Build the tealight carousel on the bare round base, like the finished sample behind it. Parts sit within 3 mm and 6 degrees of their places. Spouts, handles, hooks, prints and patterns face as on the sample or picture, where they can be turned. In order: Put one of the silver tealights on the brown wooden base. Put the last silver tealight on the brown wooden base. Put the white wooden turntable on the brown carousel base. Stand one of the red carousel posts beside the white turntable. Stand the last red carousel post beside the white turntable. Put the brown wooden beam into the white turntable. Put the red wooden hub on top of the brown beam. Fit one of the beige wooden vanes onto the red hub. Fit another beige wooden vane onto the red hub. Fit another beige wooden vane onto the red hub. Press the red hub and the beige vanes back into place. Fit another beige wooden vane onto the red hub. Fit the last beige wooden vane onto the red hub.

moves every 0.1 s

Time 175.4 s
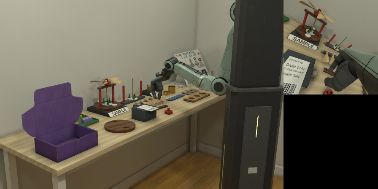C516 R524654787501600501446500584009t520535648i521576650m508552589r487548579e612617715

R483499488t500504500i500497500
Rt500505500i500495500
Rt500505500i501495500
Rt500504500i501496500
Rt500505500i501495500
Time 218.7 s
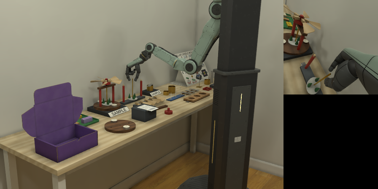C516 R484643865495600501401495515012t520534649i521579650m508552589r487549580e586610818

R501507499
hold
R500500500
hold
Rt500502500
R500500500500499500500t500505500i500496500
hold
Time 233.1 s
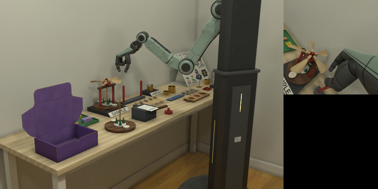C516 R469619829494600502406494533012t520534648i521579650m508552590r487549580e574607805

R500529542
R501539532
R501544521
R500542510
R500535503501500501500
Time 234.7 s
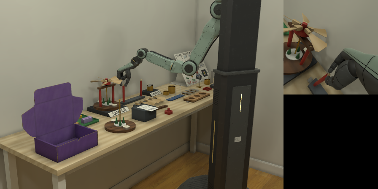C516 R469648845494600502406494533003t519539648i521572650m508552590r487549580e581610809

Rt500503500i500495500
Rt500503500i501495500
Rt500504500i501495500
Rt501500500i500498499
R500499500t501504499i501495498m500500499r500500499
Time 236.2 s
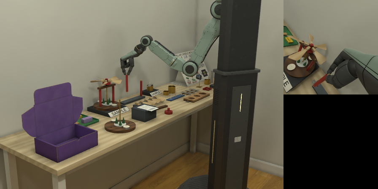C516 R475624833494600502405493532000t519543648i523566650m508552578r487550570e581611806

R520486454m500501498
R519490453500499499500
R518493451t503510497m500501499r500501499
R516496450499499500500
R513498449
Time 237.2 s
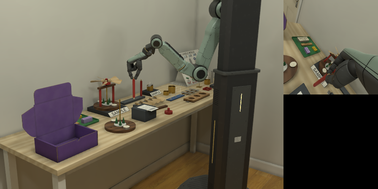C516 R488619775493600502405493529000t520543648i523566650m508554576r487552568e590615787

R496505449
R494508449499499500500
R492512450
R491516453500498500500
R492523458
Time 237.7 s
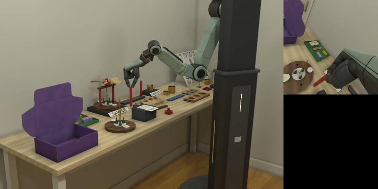C516 R484626747494600502404493527000t520543648i523566650m508554576r487552568e586612777

R493529464
R495532475
R497530487
R499523496
R500514500
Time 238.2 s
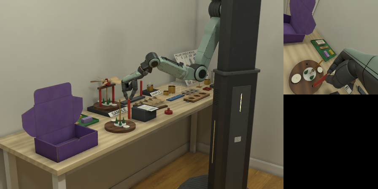C516 R482641737494600502404493526000t520543648i523566650m508554576r487552568e587611774

R500506501
hold
R500500500
hold
hold
R500502501499500501500
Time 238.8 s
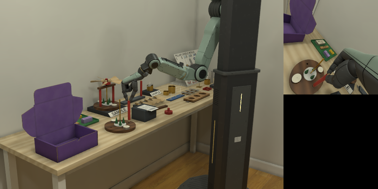C516 R482642737493600502404493526000t520543648i523566650m508554576r487552568e587612774

R499505502
R499506502
R500506501t504511497i501491497
R500506501
R500504501500500501500
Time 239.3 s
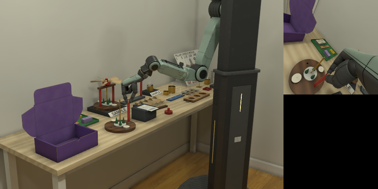C516 R482645738492600501404492526000t521543648i522566650m508554576r487552568e588612775

R500503500
hold
hold
hold
R501505501
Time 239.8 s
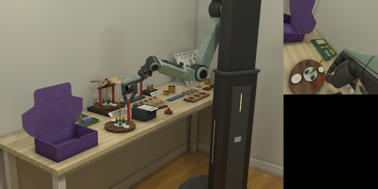C516 R482645738492600501404492526000t521543648i522566650m508554576r487552568e589612775

R501508501
R501510501
R501512500
R501514500
R501516501t502509497
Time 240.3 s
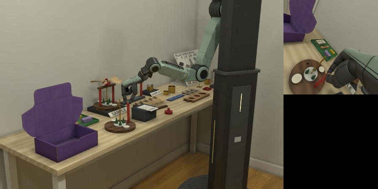C516 R481647737491600500404491527000t521544648i522567651m508554576r487552568e589613775

R501517501t501505499i500493498
R502515501t499504499i501492498m500500502r500499502
R502512501
R502508501m500499504r500499503
R501504501
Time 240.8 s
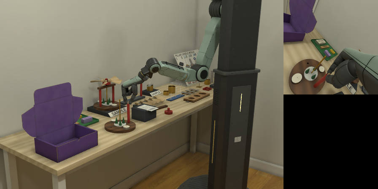C516 R482647738491600501404491527000t520544648i522567651m508553579r487550570e589613776

R501501501
R501500501
hold
Rt500508498i501492497
Rt501509498i502491497m500501498r500500499
Rt500507498i501493497
Rt500502499i500498499m500500499
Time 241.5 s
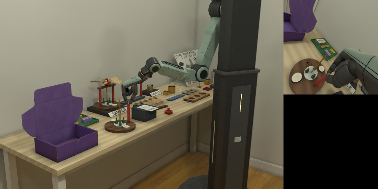C516 R482647738492600501404492527000t520543648i522567651m508554579r487550570e589613776

Rt500499500i499500500m500499501r500500501
Ri500501500r500500501
Rt500499500
Rt500498500i500501500m500500501
Rt500496500i500503500
Rt500492500i499509500m500500503r500499503
Rt500488500i499512499m500501504r500499505
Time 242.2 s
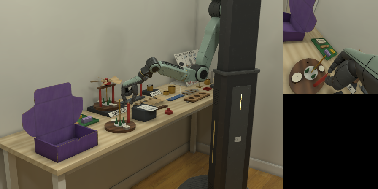C516 R482647738492600501404492527007t520536648i521573651m508553582r487550573e589613776

Rt500493500i499508499m500501504r500499506
Rt500498500m499501504r500499505
Rt500502500
Rm500500503r500500502
hold
Rt500501500r500500501
Rm500499502
hold
R500499500t500501500
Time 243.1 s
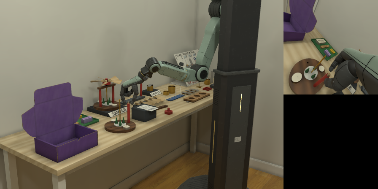C516 R482647738492600501404492527013t520533648i521579650m508552589r487549580e589613776

R500495500
R500489501t500506499i500495499m500500498r500500498
R501482506t500500501i500499500m499500500r500500501
R502478514t500504499i500497499m500500499r500500499
R504483530t500497501i500502501m500500501r500500501
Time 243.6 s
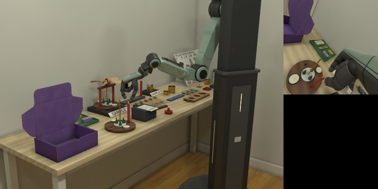C516 R482640741492600501404492527009t520536649i521577649m508552589r487548579e589613776

R506490544t500498500
R507495551500499499500m500500501
R507498553
R506500552
R506501551
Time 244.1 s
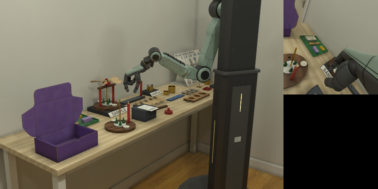C516 R485637765492600500404493525012t519534649i521579650m508552589r487549580e596616787

R506500552501500500500
R507500553
R507500553
R506500553
R506500552501499499500
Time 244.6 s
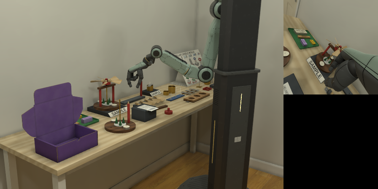C516 R489637798493600501403493525012t519534649i521579650m508552589r487549580e602618794

R507500552
R506500553
R506500553
R507500553
R507500552
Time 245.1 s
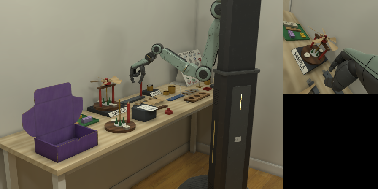C516 R493637827493600501403493524012t519534649i521579650m508552589r487549580e602618800

R506500552
R506500553501499500500
R506500553
R506500553
R507500553500500499500
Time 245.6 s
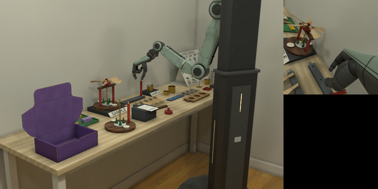C516 R496637857493600501403493523012t519534649i521579650m508552589r487549580e597615810

R507501552
R506503551
R505508547
R504516533
R502522518
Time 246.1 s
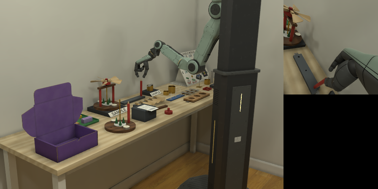C516 R500641883494600500403494523012t519534649i521579650m508552589r487549580e592611823

R501520506
R500513500
R500507499
hold
hold
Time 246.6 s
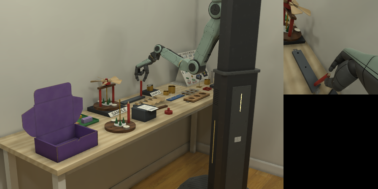C516 R500648884494600501403494523012t519534649i521579650m508552589r487549580e593612822

hold
R500498500t500504500i500496500
R500498500501499500500t500505500i500495500
Rt500505500i500494500
R500500500500500500500t500504500i501494500
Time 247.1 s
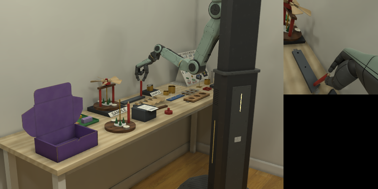C516 R500647884494600502403494522006t520538649i521574650m508552589r487549580e593612822

Rt500504500i501494500
Rt500504500i501494500
Rt500504500i501494500
Rt500504500i501494500
Rt500503499i500497499
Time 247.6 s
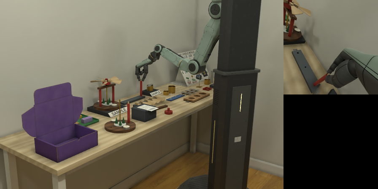C516 R500647884494600502403494522000t520542649i522567651m508552589r487549580e593612822

Rt501506498i501494497m500500497r500500498
R500499500t501510496i501490495m500500496r500500496
R500495500
R501490500t501510497m500500496r500500496
R501485500i502490497m500500496r500500497
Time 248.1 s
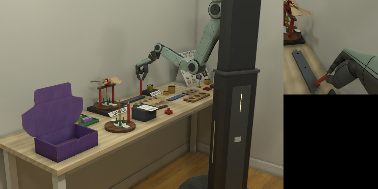C516 R500645884494600502403494522000t520543648i522566650m508552585r487549575e593611823

R500482498m500500496r500500497
R499478489m500500496r500501497
R499476477
R499479462m500500496r500501497
R499484452
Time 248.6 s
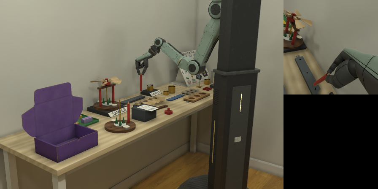C516 R500633874494600502403494522000t519543648i522566650m508553579r487550571e593612819

R498485448m500501497r500501497
R497486448499499500500
R497487448
R497487449m500501499r500501499
R496486448
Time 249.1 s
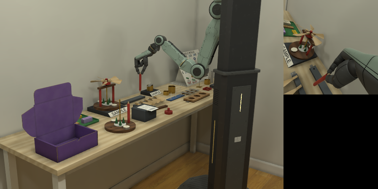C516 R498626845494600502403493522000t519543648i523566650m508554576r487551568e596616808

R495486448499499500500
R493485449
R492486450
R491486449
R491486449500499499500
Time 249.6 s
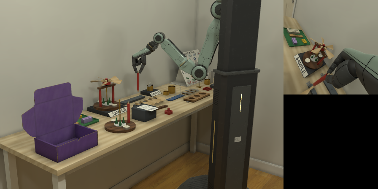C516 R494618817494600502402493521000t519543648i523566650m508554576r487551567e594616800

R490485450
R488485450499499500500
R487485450
R486486450499499500500
R485486451
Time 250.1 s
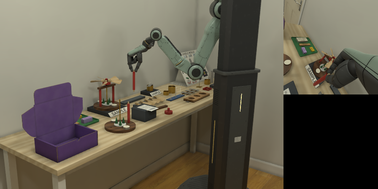C516 R488609788494600501402494520000t519543648i523566650m508554576r487551567e584613791

R484485451500499500500
R482485452
R481486452499499500500t503510497
R481486452
R480486453500499501500
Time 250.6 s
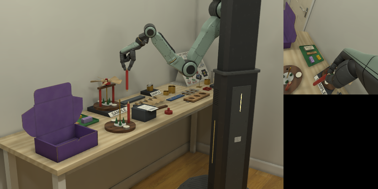C516 R478602761495600501402494519000t520543648i523566650m508554576r487551567e571605778

R479488453
R478493452499499500500
R478501453499499500500
R478510455
R479522459
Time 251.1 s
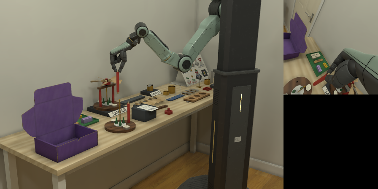C516 R467599737495600501402495517000t520543648i523566650m508554576r487551567e561595764

R482533464500499501500
R486542473
R489547481
R493551487
R496552492499499501500
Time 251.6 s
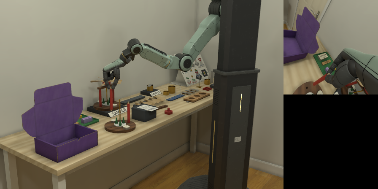C516 R458623720495600502402495517000t520543648i523566650m508554576r487551567e562593760

R498547497
R500538500
R500526501499500501500
R500516501
R501508501
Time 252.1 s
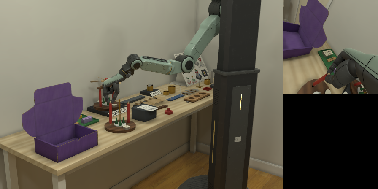C516 R457641719494600501401494516000t520543648i523566650m508554576r487551567e565596761

hold
R500500501
hold
hold
R500502501
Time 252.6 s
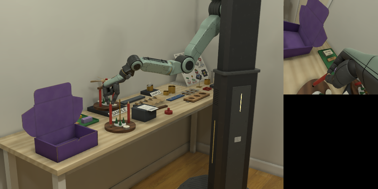C516 R457642719494600501401494516000t520543648i523566650m508554576r487551567e565596761

R500505502501500500500
R500506502
R500506501
R500506501
R500504500
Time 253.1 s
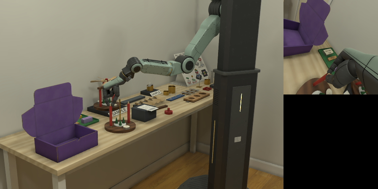C516 R457645720494600502401494516000t520543648i523566650m508554576r487551567e565596761

R501502500
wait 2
R500502500
hold
R500505500
R501508500
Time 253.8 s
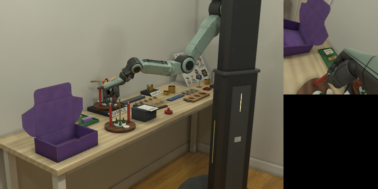C516 R457646719494600502401493516000t520544648i523566650m508554576r487551567e565596761

R501509501
R501511501
R501513501
R501515500
R501516500
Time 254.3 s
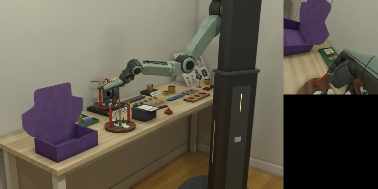C516 R457648719493600501402493516000t520544648i522567650m508554576r487551567e565596761

R502514501t500508498
R502511501t500505499i501493498m500499502r500500501
R502507501501500498500m500499503r500499503
R501503501
R501500501m500500503r500499503
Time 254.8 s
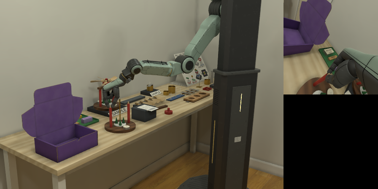C516 R457647719494600502401494516000t520543648i523567650m508553578r487551570e565596761

R501500501
Rt501508498m500500501
Rt501509497i501491497m500500499r500500499
hold
Rt501507498i501492497m500500498r500501498
R500500500t500502499i500497499m500500501r500501500
Rt500499500i500501500r500500501
hold
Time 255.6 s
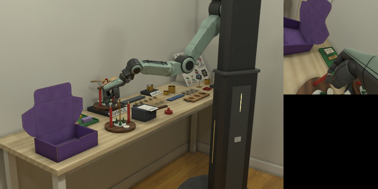C516 R457647720494600502401494516000t520542648i522568650m508553580r487551571e565596761

Rt500499500i500501500
Ri500501500
Rt500497500i500503500
Rt500493500i499509500m500500502r500499503
Rt500490500i498511499r500498505
Rt500494500i498508500m500500503r500499506
Rt500498500m500500503r500499505
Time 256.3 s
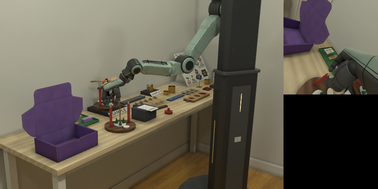C516 R457647720494600502401494516012t519534648i521577650m508553582r487549575e565596761

Rr500500504
Rm500500503
Ri500499500r500500501
Rm500500503
hold
Rm500500502
R500499500t500498500i500502499m500500502
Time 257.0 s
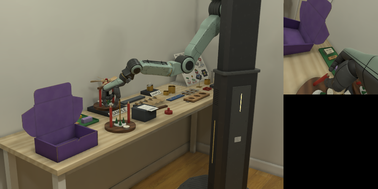C516 R457647720494600502401494516013t519533648i520579650m508553588r487549579e565596761

R500495500t500496500i500504499
R500489500m499499501
R501480501i499502500
R503472503500501500500
R510468513500503500500
